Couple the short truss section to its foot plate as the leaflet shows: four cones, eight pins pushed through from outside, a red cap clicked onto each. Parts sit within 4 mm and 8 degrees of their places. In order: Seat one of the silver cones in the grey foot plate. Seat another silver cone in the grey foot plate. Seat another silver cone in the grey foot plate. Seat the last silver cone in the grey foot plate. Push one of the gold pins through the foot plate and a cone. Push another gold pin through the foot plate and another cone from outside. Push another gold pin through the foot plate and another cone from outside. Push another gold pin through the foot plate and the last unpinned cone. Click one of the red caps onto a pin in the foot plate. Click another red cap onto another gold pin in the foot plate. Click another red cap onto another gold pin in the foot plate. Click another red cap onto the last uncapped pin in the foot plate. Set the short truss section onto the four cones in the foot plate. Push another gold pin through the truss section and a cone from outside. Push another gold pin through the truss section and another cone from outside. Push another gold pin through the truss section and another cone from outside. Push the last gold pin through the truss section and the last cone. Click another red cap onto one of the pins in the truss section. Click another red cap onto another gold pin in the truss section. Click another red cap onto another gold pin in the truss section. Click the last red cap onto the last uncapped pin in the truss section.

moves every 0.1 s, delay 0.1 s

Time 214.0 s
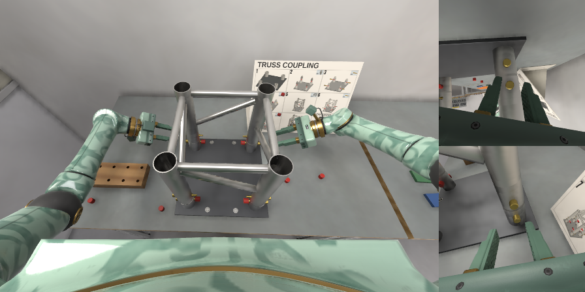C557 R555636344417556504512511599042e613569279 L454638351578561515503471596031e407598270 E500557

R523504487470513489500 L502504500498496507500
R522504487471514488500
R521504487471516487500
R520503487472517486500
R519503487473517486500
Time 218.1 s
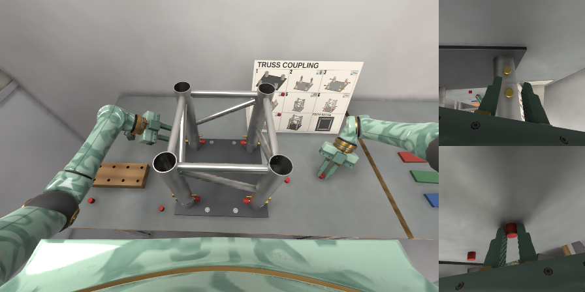C557 R598657315470582451585500448017e608564287 L454639351571568517502474597013e406598270 E500557

R496480499499505500500
R492480499498511500500
R485483499495520500500e512488493
R479484498491529502500
R477486498486532504500
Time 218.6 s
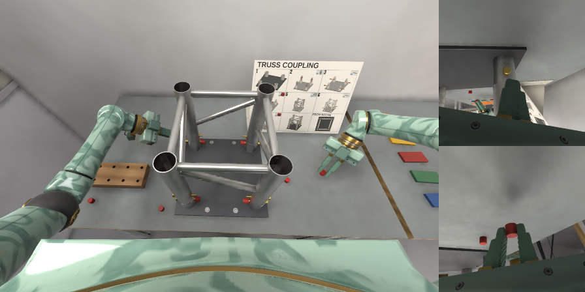C557 R592647315457579456568496426017e615557283 L454639351571568517502474597000e406598270 E500557

R476487498483531505500
R476489499480529506500
R477490499477527507500
R478490500476526506500
R480491501475525505500
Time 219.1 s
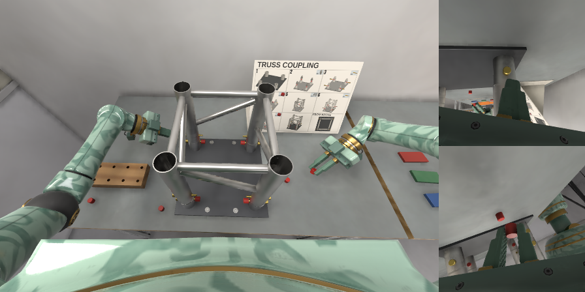C557 R579641314426555461520462409017e615562281 L454639351571568517502474597000e406598270 E500557

R480492502475525504500
R480493503475525504500
R481494505475526503500
R482494507476527503500
R483496508477527502500
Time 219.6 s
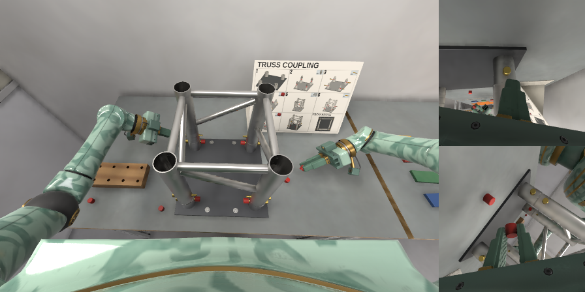C557 R570638317410537477488428431017e616566277 L454639351571568517502474597000e406598270 E500557

R482496510477528503500
R481497511478528505500
R481497513478528506500
R480498515478527509500e505502490
R478498516478525511500e501506493
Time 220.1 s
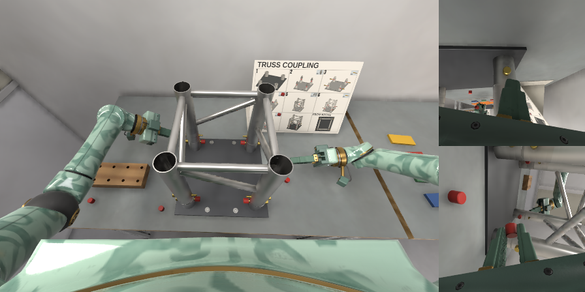C557 R558636324404523515474405484017e620567270 L454639351571568517502474597000e406598270 E500557

R472499519478522514500e494513498
R469499520479519516500
R466499517485513513500
R465499513491508508500
R466499509496505504500
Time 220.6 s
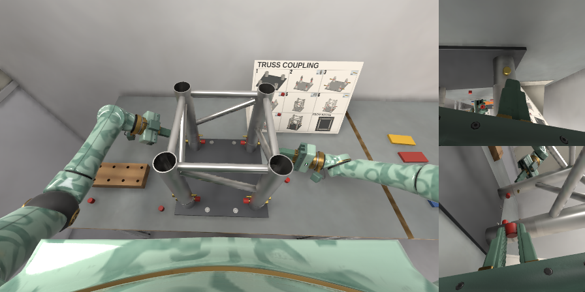C557 R543636333406510533495401515017e615575272 L454639351571568517502474597000e406598270 E500557

R470500506499504501500
R471500505500504500500
R471500504500504499500
R471499504500504500500
R472499504500504500500
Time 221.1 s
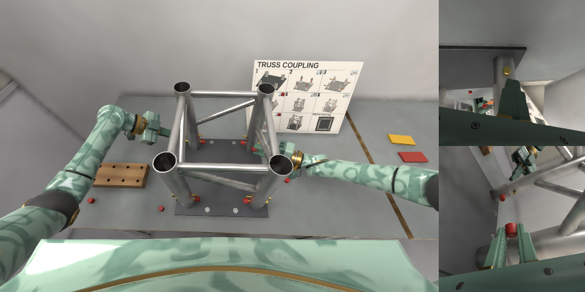C557 R527636335409510540497402517017e610580273 L454639351571568517502474597000e406598270 E500557

R472499505501504499500
R471499504500504499500
R472499504500504500500
R472499504500504500500
R472499505500504500500
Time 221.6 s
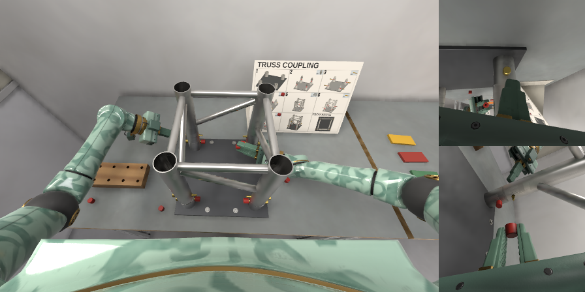C557 R510635338412510547498402517017e603586273 L454639351571568517502474597000e406598270 E500557

R472499505500504500500
R473500506500504500500
R472500506500504500500
R473500509500505500500
R475501512500505500500
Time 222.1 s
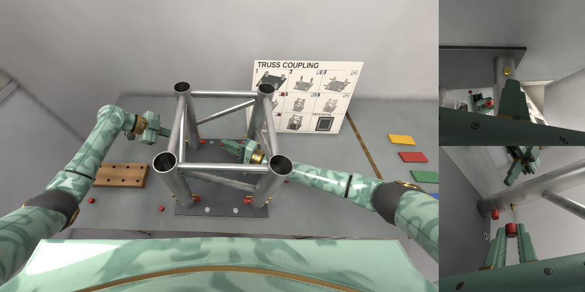C557 R496635343416510553500402517017e593594273 L454639351571568517502474597000e406598270 E500557

R478502517500504500500
R480502519500504499500
R485501517500504499500
R490501512500503500500
R496500506
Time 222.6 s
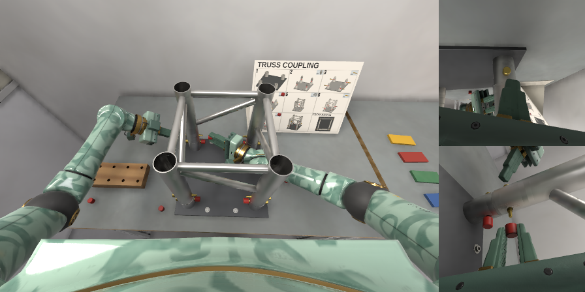C557 R487636351419510558501401517017e581598276 L454639351571568517502474597000e406598270 E500557

hold
hold
hold
R495500500 L504500500500501501500
R491500501 L509500500
R490500501 L511500500
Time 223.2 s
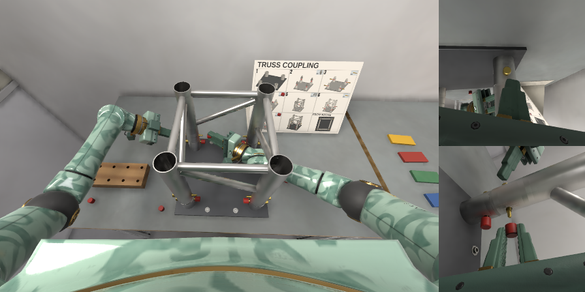C557 R486637351419510558501401517017e579598276 L455639351571569516503474597000e407598271 E500557

R491500500 L510499500
R491499500 L508499500
R493499500 L508500499
R496499499 L508501499
R499500499 L507501500
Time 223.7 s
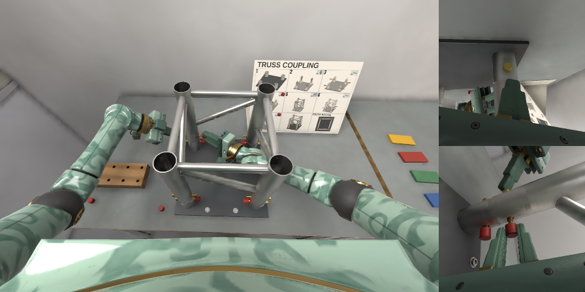C557 R482636351419510558501401517017e575599277 L460640351571569516503474597000e409598271 E500557

L506500500500500500500
hold
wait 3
R501500500
R502500500
hold
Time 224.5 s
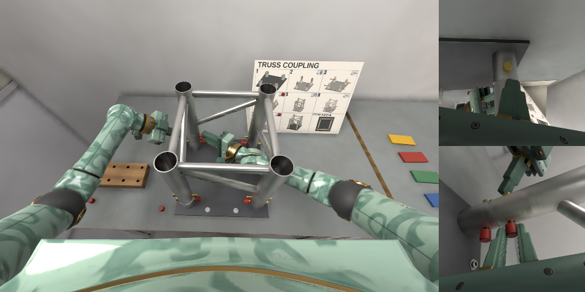C557 R482637351419510558501401517017e576599277 L461640351570569517503474597000e410598271 E500557

hold
hold
R498500500 L505500499
R496500500 L507500499
R494500500 L508501499
R493500500 L510501499
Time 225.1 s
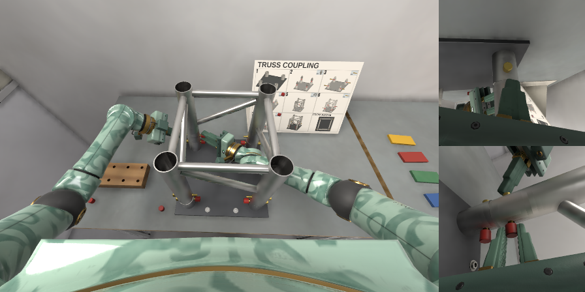C557 R481637352420510559501401517017e575599277 L461640351570570517503474597000e410599271 E500557

R491500501
R490500501
R490500501
R491500501 L510500500
R495500499 L507499500
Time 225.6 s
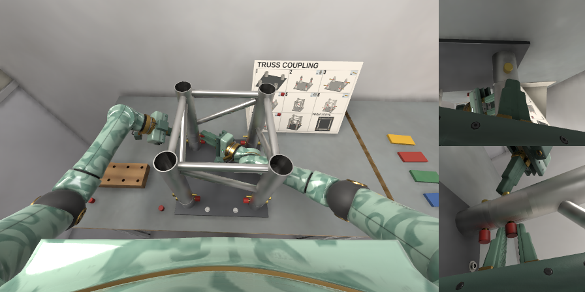C557 R480637352420509559501401517017e574599277 L460640351569570517503474597000e409599271 E500557

R499500498 L504498499
R502500497 L501498499
R503500497 L497498499
R504500498 L494498499
L493499500
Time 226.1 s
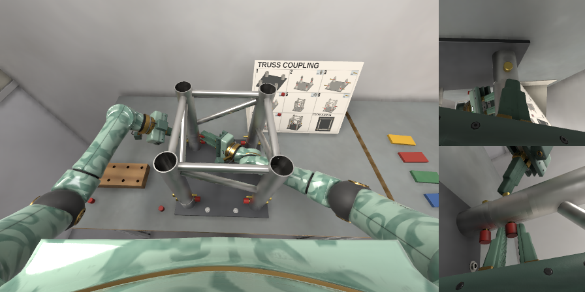C557 R481636351420509559501401517017e575599277 L460639351571569516503474597000e409598271 E500557

hold
hold
L500499499
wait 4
L501499499
hold
hold
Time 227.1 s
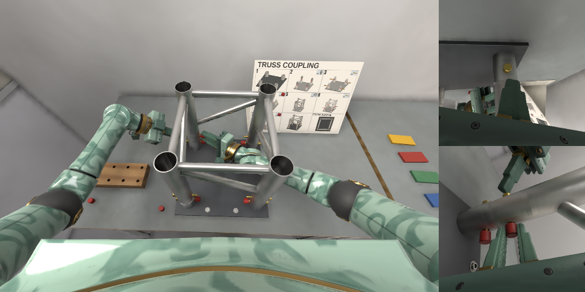C557 R481636351419509558501401517017e575599277 L458639351571569516503474597000e408598271 E500557

R504500499500500500514
hold
hold
L500500500
R501499500 L499500500500500500540
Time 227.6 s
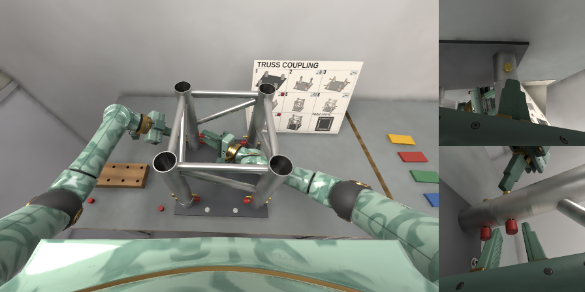C557 R482637351419510558501401517031e575599276 L458639351571569516503474597000e408598271 E500557

R508499499 L493500500500500500540
R516499497 L483499499501500501540
R524499489500498500500 L468500495505502505511
R528498482500496499500 L456500489509503511500
R530497478500495500500 L447501484513506518500e471497473
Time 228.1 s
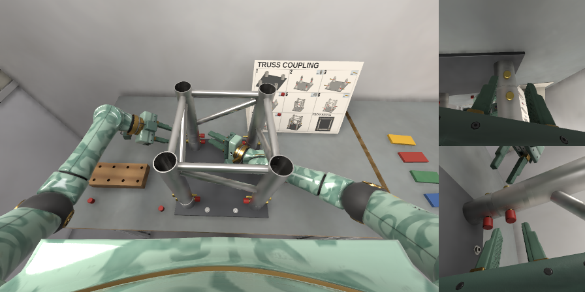C557 R492636346418510556499402517031e585597274 L443639348563575521509466594042e401597266 E500557

R532497478500495500500 L442501481515508523500e470495469
R535498482500494500500 L442501479515510527500e469491468
R536499487500494500500 L446500480514512529500e472488471
R538500491500494501500 L447499482513513530500
R538500493500494501500 L448499483512513529500
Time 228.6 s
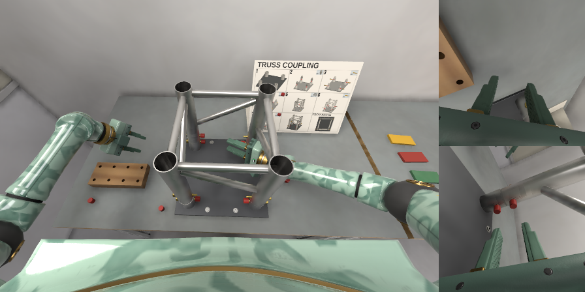C557 R512636338413510547498402518031e602588273 L413639338527590533548458577042e385592251 E500557

R538499493500494500500 L447498483511512529500
R538499493500494500500 L446498482511512530500
R538500493500495500500 L444498482510512531500
R538500494501495500500 L441498481508511530500
R538500494500495500500 L441499482505509527500
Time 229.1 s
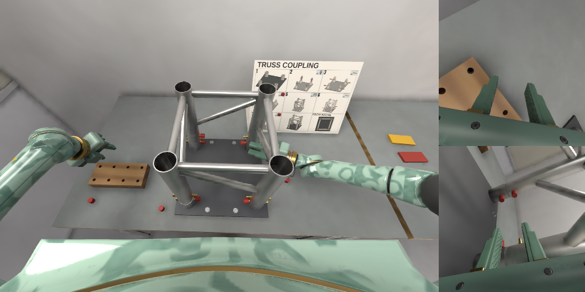C557 R532636335408510539496402517031e611578273 L383638329487587547581482556042e374581234 E500557

R535499494500495500500 L443500483502507523500
R527500495500496500500 L450502485501505517500
R518500497500497500500 L460502488500503511500
R508500499 L472502492500501506500
L482501496
